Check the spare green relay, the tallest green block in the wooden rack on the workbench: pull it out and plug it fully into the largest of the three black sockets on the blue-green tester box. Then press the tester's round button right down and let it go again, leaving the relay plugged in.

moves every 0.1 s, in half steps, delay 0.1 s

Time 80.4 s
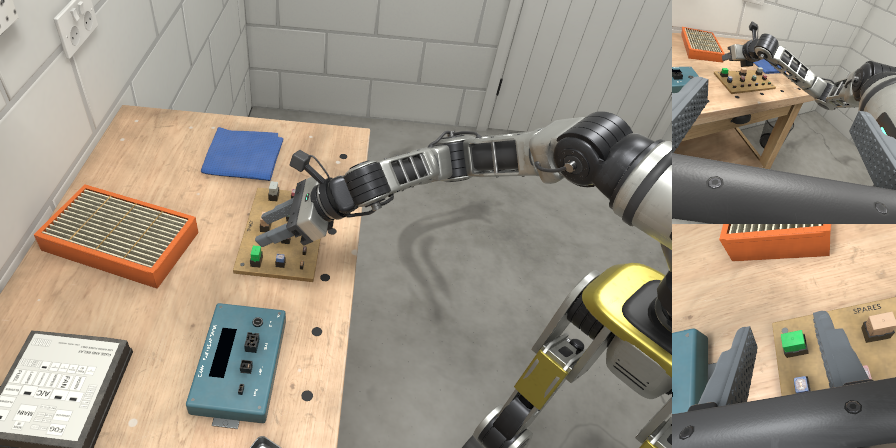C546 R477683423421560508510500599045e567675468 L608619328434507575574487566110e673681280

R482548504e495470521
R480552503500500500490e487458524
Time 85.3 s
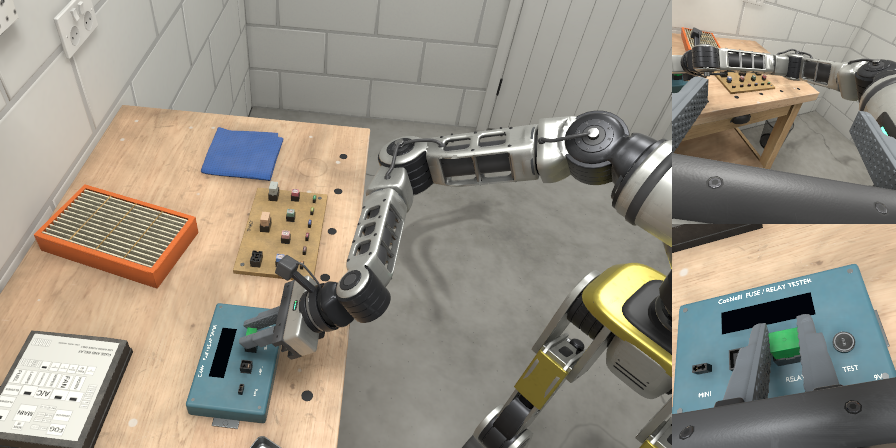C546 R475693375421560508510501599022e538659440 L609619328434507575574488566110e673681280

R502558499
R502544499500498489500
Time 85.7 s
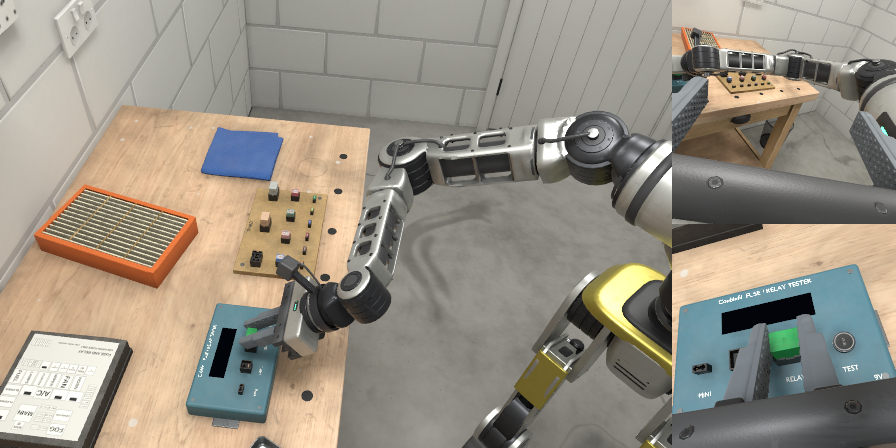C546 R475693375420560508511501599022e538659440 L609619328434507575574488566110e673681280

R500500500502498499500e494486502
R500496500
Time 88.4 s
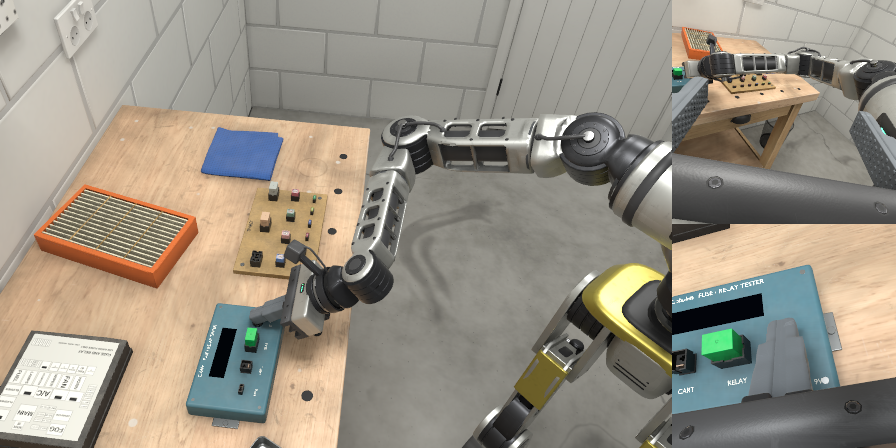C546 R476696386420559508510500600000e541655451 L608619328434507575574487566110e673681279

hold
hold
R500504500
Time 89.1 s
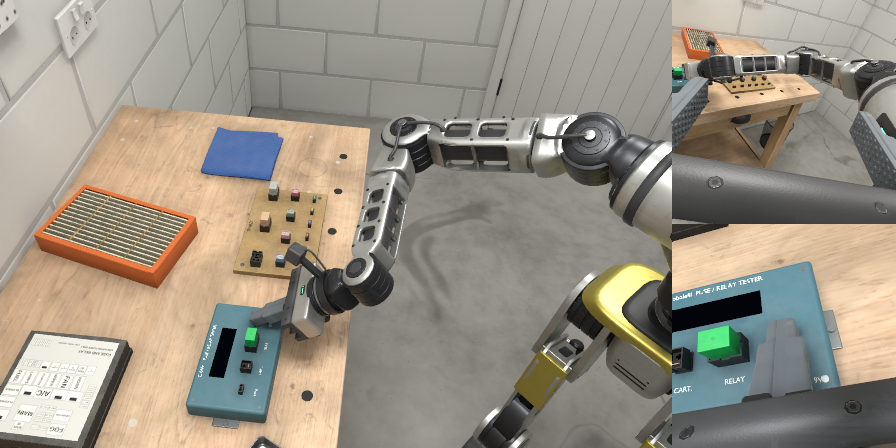C546 R476697386420559508510500599000e540654450 L608619328434507575574487566110e673681279

hold
hold
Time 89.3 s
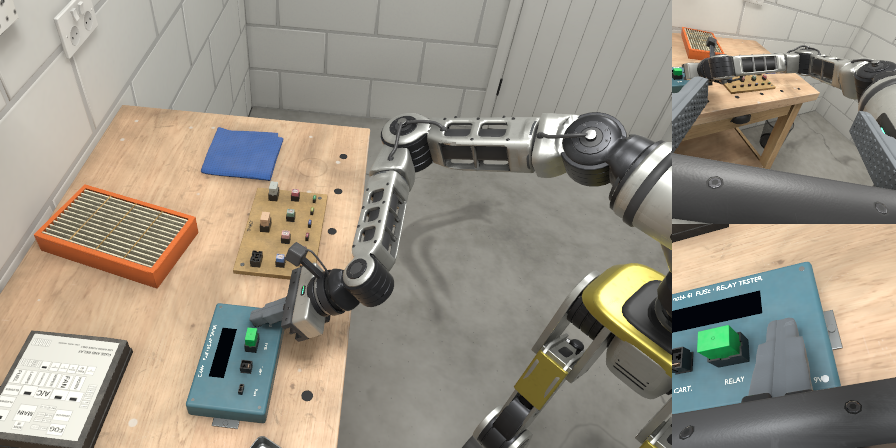C546 R476697386419558508510500599000e540654450 L608619328434507575574487566110e673681279

R500498500
R502480499
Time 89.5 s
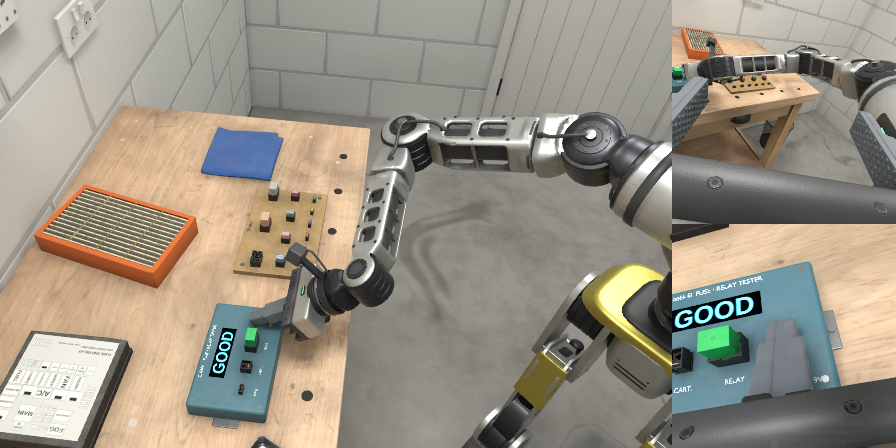C546 R476697386419559508510500600000e540653450 L608619328434507575574487566110e673681279

R511450500
R525426497500500500540
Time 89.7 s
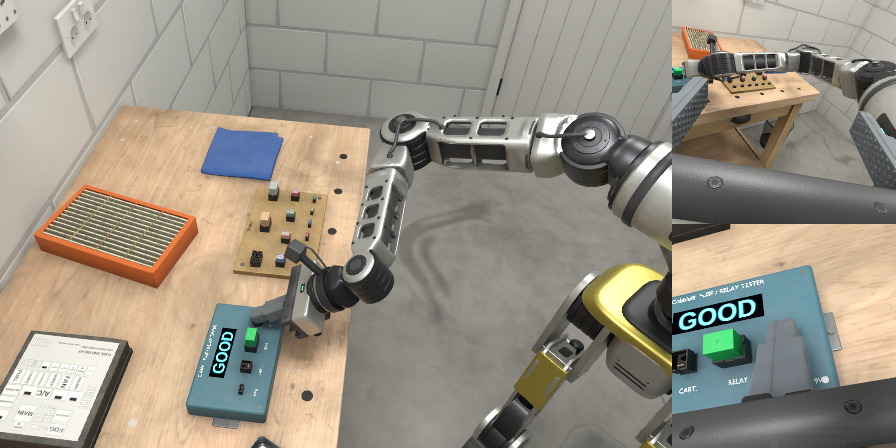C546 R477694386420559508510500600000e540653451 L608619328434507575574487566110e673681279

R545418496500500500540
R560422495500500500540
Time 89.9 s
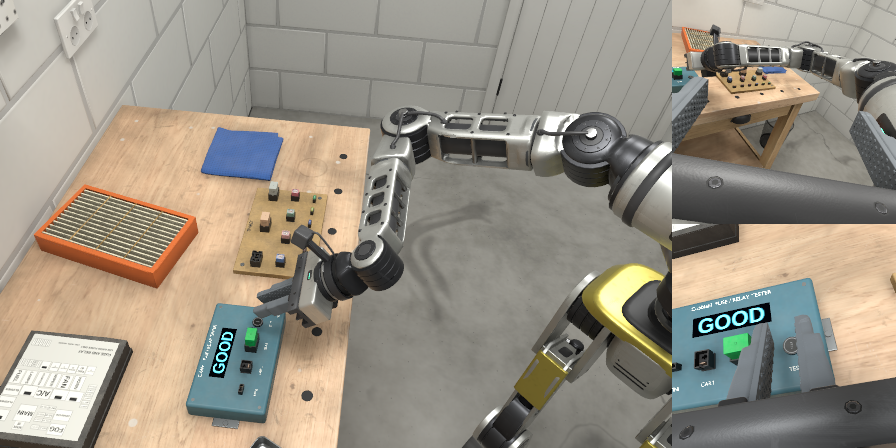C546 R480685386420559508510500600034e540650452 L608619328434507575574487566110e673681279

R570430493500500500540
R570442493500502500540
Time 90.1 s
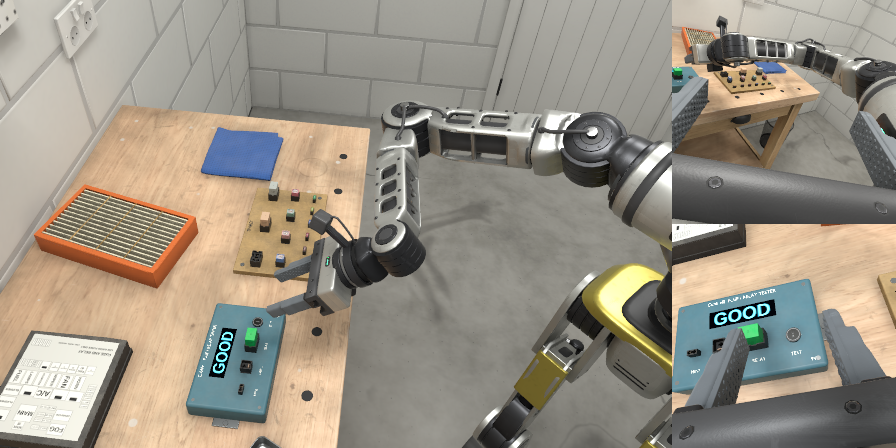C546 R487677385420559507509500600073e540648453 L608619328434507575574487566110e673681279

R554460495500502500530
R535478498
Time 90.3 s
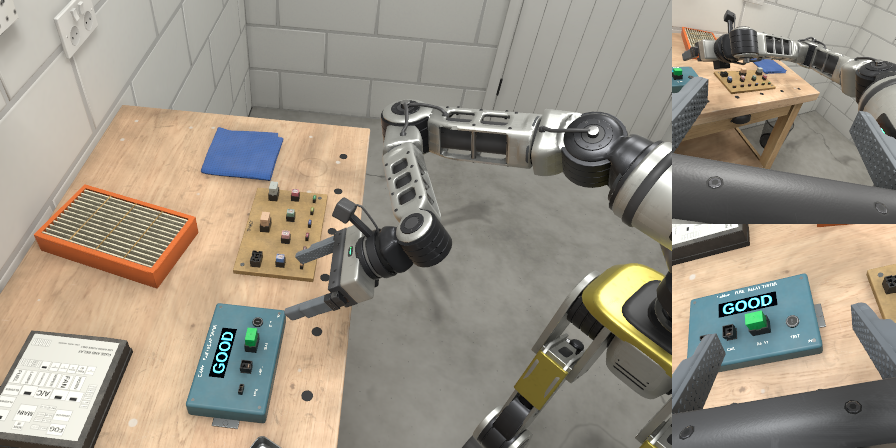C546 R495671384420559508510501600110e539647452 L608619328434507575574487566110e673681279

R516490498
hold
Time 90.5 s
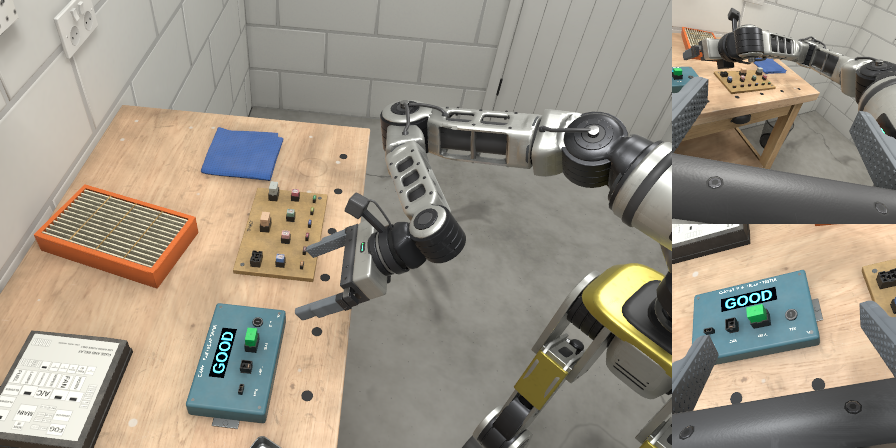C546 R498669384420559508510500599110e539647451 L608619328434507575574487566110e673681279

hold
R500500500
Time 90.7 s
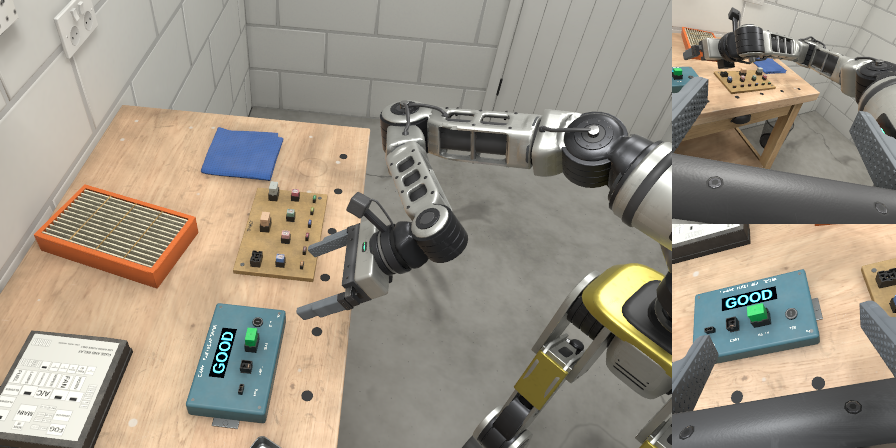C546 R498669384420559508510500599110e538647451 L608619328434507575574487566110e673681279

hold
hold
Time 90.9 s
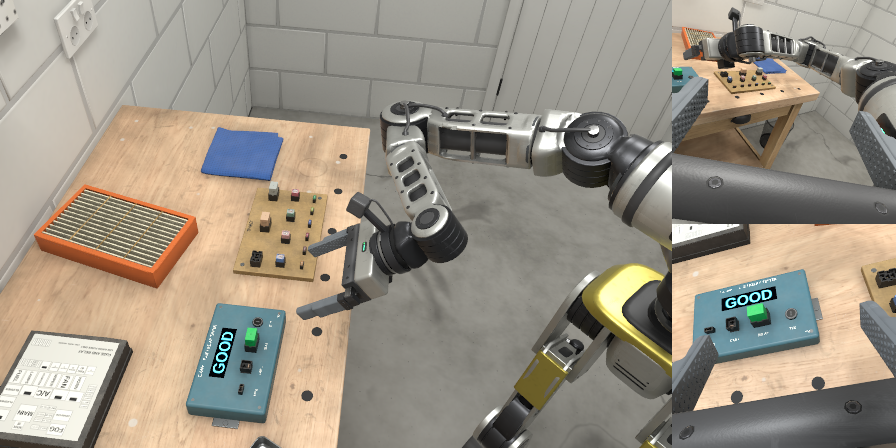C546 R498669384420559508510500599110e538647451 L608619328434507575574487566110e673681279

hold
hold
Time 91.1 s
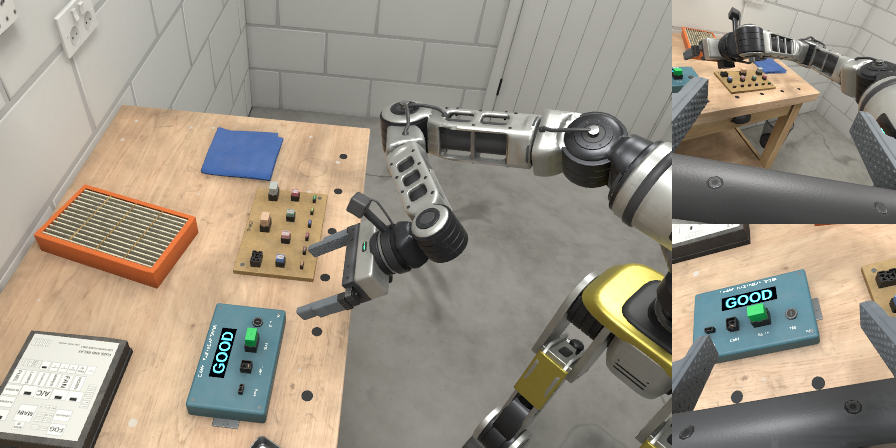C546 R498669384420559508510500599110e538647451 L608619328434507575574487566110e673681279

hold
hold
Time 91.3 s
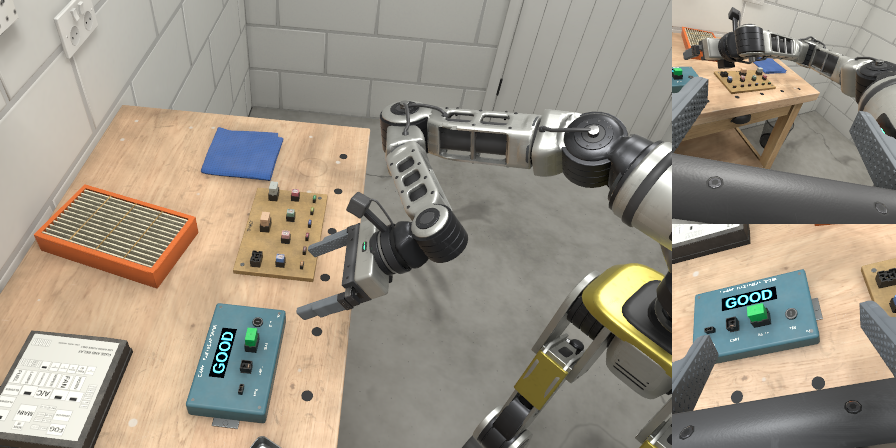C546 R498669384420559508510500599110e538647451 L608619328434507575574487566110e673681279

done
